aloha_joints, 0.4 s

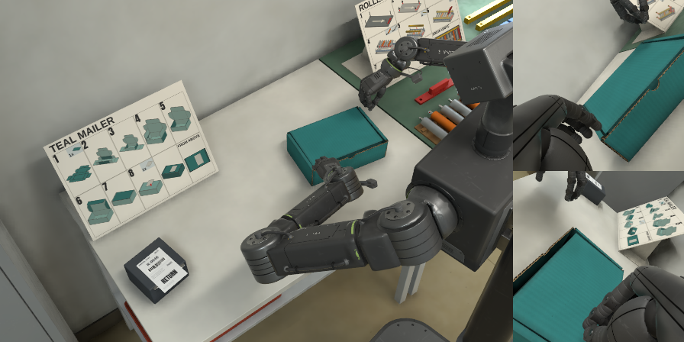R joints 46 62 -59 85 -74 55 121, 510 -301 144, 2 5 -100, 43 90 5, 0, tips 12 36 104, 17 43 106, 3 41 105, -10 42 103, -23 44 92. L joints 56 33 -96 119 4 -61 74, 427 -19 125, 21 -13 -97, -82 52 -25, 70, tips 12 2 104, 18 -80 106, 3 -81 105, -11 -81 102, -24 -81 89. Torso joints 866. Base. Camera -201 816 1391, 48 -43 -76, -71 -70 -5
[0.985, 0.572, -1.681, 2.079, 0.073, -1.066, 1.294, 0.87, 0.012, 0.002, 0.104, 0.018, -0.080, 0.106, 0.003, -0.081, 0.105, -0.011, -0.081, 0.102, -0.024, -0.081, 0.089, 0.810, 1.090, -1.026, 1.489, -1.287, 0.961, 2.104, 0.00, 0.012, 0.036, 0.104, 0.017, 0.043, 0.106, 0.003, 0.041, 0.105, -0.010, 0.042, 0.103, -0.023, 0.044, 0.092, 0.866, 0.000, 0.000, 0.000]

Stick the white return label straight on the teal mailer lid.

[0.985, 0.572, -1.681, 2.082, 0.072, -1.068, 1.294, 0.87, 0.012, 0.002, 0.104, 0.018, -0.081, 0.106, 0.004, -0.080, 0.105, -0.011, -0.081, 0.102, -0.023, -0.081, 0.089, 0.808, 1.093, -1.026, 1.494, -1.287, 0.959, 2.106, 0.01, 0.014, 0.043, 0.102, 0.017, 0.037, 0.104, 0.003, 0.039, 0.104, -0.010, 0.042, 0.103, -0.023, 0.045, 0.092, 0.866, -0.006, 0.000, 0.019]
